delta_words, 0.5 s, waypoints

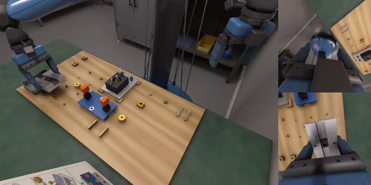R -344 412 428, 24 96 -16, -56 0 -83, 76. L 283 279 384, 0 100 0, -100 0 -10, 94. Base. Camera 481, 1 74 67, 100 -2 0

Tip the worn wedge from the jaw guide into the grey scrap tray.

R left 4 up 2 away 2 tipnear 3 tipright 5 close 10 L right 1 B500500500
